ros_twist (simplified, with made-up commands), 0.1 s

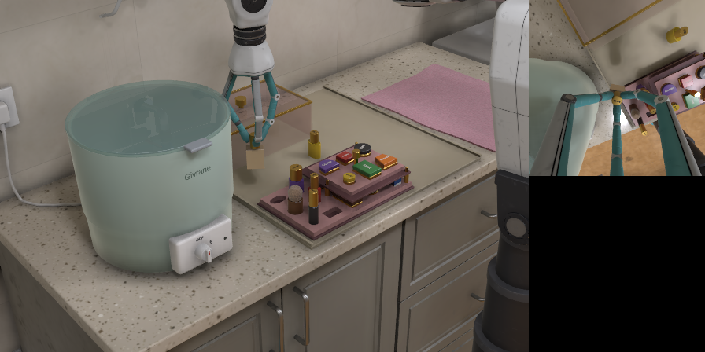R 551 58 146, 0 0 -100, -92 -39 0, 13, tips 0 -13 199, 11 7 199, -11 6 199. Base. Camera -387 1062 879, 58 -63 -51, -75 -66 -4

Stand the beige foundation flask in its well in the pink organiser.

twist: {linear: {x: -0.156, y: -0.037, z: 0.049}, angular: {x: -0.01, y: -0.03, z: 0.61}}
gripper: {position: 0.000}
thumb: {thumb_x: 0.000, thumb_y: 0.000, thumb_z: 0.000}
index: {index_x: 0.000, index_y: 0.000, index_z: 0.000}
middle: {middle_x: 0.000, middle_y: 0.000, middle_z: 0.000}
cmd_vel: {linear: {x: 0.000, y: 0.000}, angular: {z: 0.00}}
